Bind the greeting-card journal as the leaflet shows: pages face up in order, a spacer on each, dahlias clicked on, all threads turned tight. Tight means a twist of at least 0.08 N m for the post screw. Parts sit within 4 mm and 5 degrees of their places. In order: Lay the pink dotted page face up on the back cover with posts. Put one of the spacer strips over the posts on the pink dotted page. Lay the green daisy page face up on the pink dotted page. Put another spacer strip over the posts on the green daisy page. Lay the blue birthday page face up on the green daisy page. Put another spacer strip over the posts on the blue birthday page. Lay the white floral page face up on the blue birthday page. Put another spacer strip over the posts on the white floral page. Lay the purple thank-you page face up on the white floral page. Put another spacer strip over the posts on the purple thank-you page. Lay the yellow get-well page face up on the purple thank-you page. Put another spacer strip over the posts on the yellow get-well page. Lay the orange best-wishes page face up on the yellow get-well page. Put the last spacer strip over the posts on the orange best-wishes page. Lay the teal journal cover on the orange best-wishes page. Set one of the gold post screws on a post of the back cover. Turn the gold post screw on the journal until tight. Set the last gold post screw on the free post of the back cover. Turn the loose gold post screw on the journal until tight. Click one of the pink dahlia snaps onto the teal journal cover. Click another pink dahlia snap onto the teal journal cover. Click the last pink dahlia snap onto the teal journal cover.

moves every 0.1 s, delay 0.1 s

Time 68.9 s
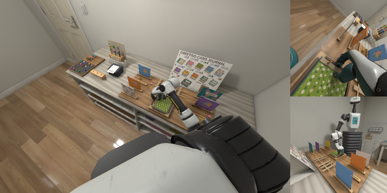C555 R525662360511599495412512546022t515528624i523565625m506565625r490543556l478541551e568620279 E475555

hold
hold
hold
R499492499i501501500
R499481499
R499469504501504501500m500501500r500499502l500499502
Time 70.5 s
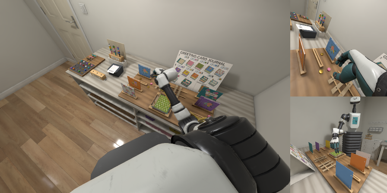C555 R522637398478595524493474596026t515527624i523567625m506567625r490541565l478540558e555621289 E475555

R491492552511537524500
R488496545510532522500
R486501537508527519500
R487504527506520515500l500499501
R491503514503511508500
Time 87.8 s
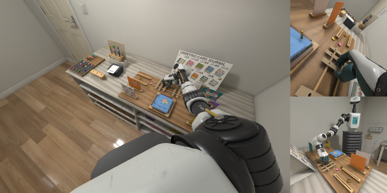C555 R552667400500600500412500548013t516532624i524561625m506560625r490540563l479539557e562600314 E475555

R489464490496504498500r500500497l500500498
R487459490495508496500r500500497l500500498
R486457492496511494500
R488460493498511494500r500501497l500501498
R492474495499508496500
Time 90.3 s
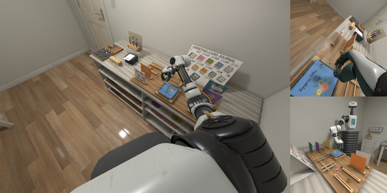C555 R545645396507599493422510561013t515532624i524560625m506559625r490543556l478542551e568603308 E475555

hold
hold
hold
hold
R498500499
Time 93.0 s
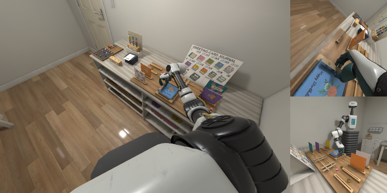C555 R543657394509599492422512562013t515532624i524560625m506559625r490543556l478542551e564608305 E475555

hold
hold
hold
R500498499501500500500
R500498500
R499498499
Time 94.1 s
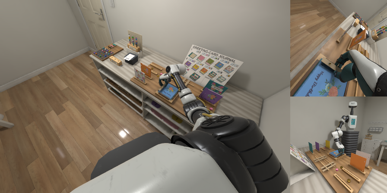C555 R543659394509599493422512562013t515531624i524560625m506559625r490543556l478542551e563609305 E475555

R500503499
hold
hold
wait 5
Rt501508498i499497499m500496499
Rt501500500i500499500m500499500
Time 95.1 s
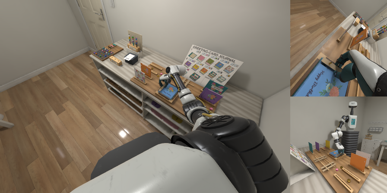C555 R543661394509599493422512562013t515531624i524560625m506559625r490543556l478542551e563609305 E475555

Rt500498500i500502500m500502500
Rt500496500i500504500m500504500
Rt499495500i500506500m500508499r500499502l500499501
R500498499i500505500r500500504l501497503
Rt500499500m500504500r500499504l500499504
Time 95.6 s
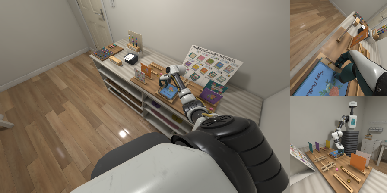C555 R543661394509599493422512562022t515527624i524564625m507564626r490543556l478542551e563609305 E475555

Rr500498507l500499503
Rr500498505l501499505
Rr500499504
R500491498r500500502l501500504
R500480498l500500502
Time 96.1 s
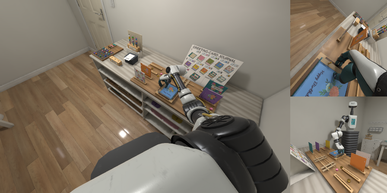C555 R543661394509599493422512562026t515526624i524567625m507568625r490540564l479539558e563609305 E475555

R496470500501505500500r500500501
R490467504503514502500
R483472507505526506500
R477479510508537511500
R472485511511543516500
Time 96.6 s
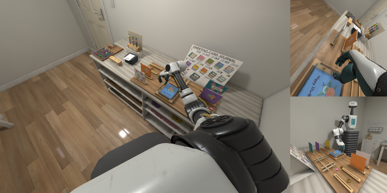C555 R540650395506600495433507574026t515526624i524567625m507568625r490540566l479539560e565609303 E475555

R471488511513545519500
R471490510514544522500
R471492509515543524500
R472493507516540525500
R474495505515536525500
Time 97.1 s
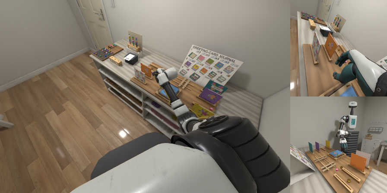C555 R526644402479595521500478598026t515526624i524567625m507568625r490540566l479539560e554620291 E475555

R475495504514532524500
R476495503513528523500
R477495503513525523500
R478495502513523522500
R478495501513522522500
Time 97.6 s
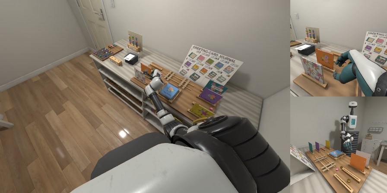C555 R515641406465575557558470576026t515526624i524567625m507568625r490540566l479539560e537625283 E475555

R479495501513520521500
R485495500510513515500
R493497500
hold
R500498499500500501500
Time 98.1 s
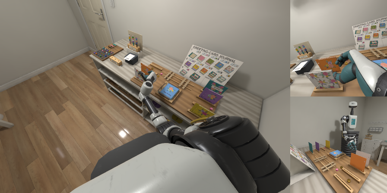C555 R507639408465554577582478553026t515526624i524567625m507568625r490540566l479539560e529624283 E475555

hold
hold
R492505504501500500500t500501500m500499500
R485511509t500507499i500497500m500496499r500500499l500500499
R479515512501500499500t500502500i500499500m500498499r500499500l501500500
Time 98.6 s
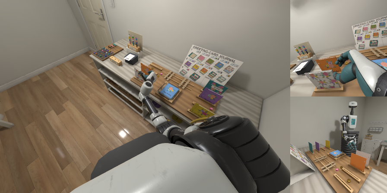C555 R506640408465553577582478553026t515526624i524567625m507568625r490540566l479539560e528624283 E475555

R480514511501500499500t500509498i499496499m500495498r500500498l500501499
R482512506t500501500i500499500m500499500r500500501l500500501
R484508502t501507498i500496499m500496499r500501498l500500499
R490503499t500498501i500501501m500501501r500500501l500500501
Rt500505499i500498500m500498500r500500499l500500499
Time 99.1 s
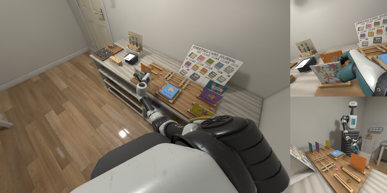C555 R498647413465552578582477552015t515534623i524564625m507563624r490540565l478539559e523621289 E475555

R499499498t499494502i500501501m500502501r500500501l500500501
Rr500500501
hold
Rt501504500
Rt503516496
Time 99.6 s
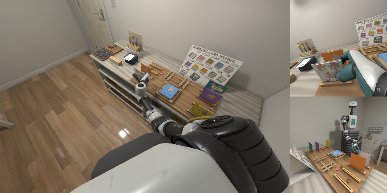C555 R497647413465552578582477552020t515530625i524564626m507565625r490540566l478539560e522620290 E475555

Rt503520494
Rt503519493
Rt503516493
Rt503514493
Rt503515490
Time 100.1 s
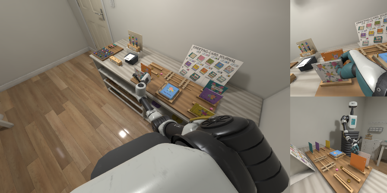C555 R497647413465552578582477552000t518551619i524566626m507566625r490540566l478539560e522620290 E475555

Rt502516490
hold
Rt501513493
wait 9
R499498497
R498496496
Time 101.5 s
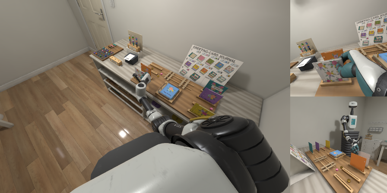C555 R497647413465552577582477553000t519556617i524569626m507568626r490540566l478539560e523620290 E475555

R497486496
R500475497500501500500
R509467497497501503500
R520469495493502506500
R530477492488501510500
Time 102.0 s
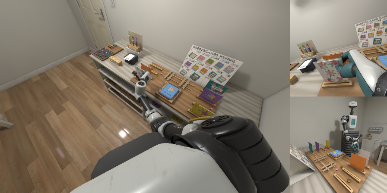C555 R497640412465553577583479552000t519557617i524569626m507569626r490540566l478539560e522621288 E475555

R537486490484501513500
R542492489481499515500
R545494487479498516500
R548497485477496516500
R549497484475495517500
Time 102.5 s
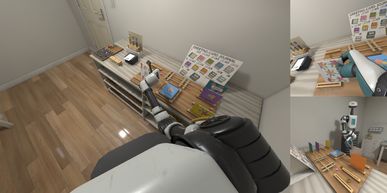C555 R515634407452562562584511554000t519557616i524569627m507569626r490540566l478539560e534623288 E475555

R549498484474495516500
R550498484473496516500
R551501483471497516500
R553502483470499517500
R555505483469501518500
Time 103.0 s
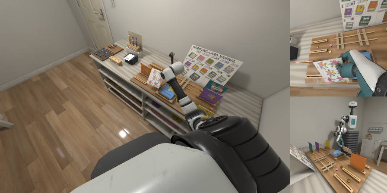C555 R537635398431565531571553546000t519557616i524570627m507569626r490540566l478539560e569613295 E475555

R557507482469504519500
R557509482471506521500
R552513482476508520500
R542519484482508518500
R528525488489506512500
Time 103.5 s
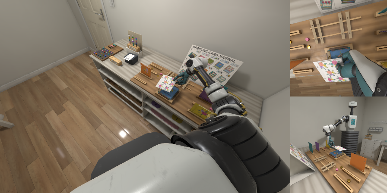C555 R561639389413548508549587509000t519557616i524570627m507569626r490540566l478539560e592591299 E475555

R513526493495503506500
R503522497
R499512499
hold
hold
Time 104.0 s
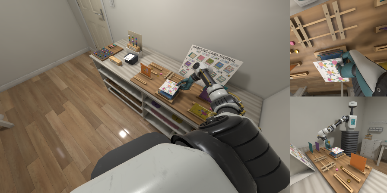C555 R568649386408539508539592498000t519557616i524570627m507569626r490540566l478539560e590593300 E475555

hold
R499499497499502502500
R499500497498503503500
R499502497498503503500
R499503498
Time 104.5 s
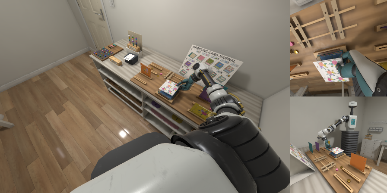C555 R568650385408537510537593496000t519557616i524570627m507569626r490540566l478539560e590593300 E475555

R499504498
R499504499
R499505499
R499505499
R499503499
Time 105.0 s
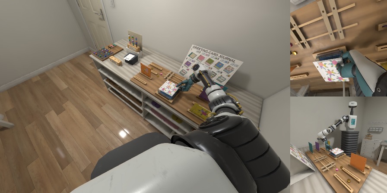C555 R568652385407536511536593495000t519557616i524570627m507569626r490540566l478539560e588594301 E475555

R499500499
hold
hold
R497498500495500494500
R496499501491500489500
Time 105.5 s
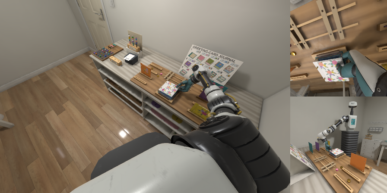C555 R568654385408537510536593495000t519557616i524570627m507569626r490540566l478539560e588595301 E475555

R495498502492500491500
hold
hold
hold
Rt498489505i500499500m500499500
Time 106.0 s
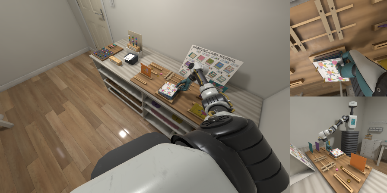C555 R568654386411546507545588487000t519557616i524570627m507569626r490540566l478539560e583596305 E475555

Rt498486505i500499500m500500501
R499498498500500499500t499484506i500500499m500499500
Rt499486504i500501500m500501500
Rt498488502m500500499
Rt498490501
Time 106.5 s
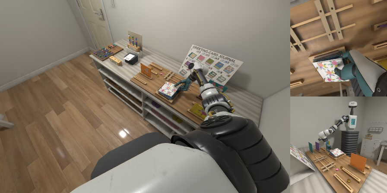C555 R568654386412546507545588487016t517539623i524570626m507569627r490540566l478539560e583596305 E475555

R499498499t498495500
hold
hold
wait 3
R499497498
hold
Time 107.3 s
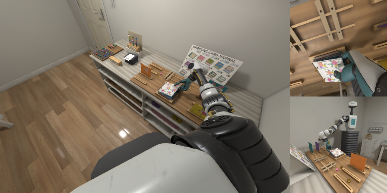C555 R567654386412546507545588487023t515532623i524570627m507569626r490540566l478539560e582596305 E475555

hold
hold
R503498489
R506498479
R509499472
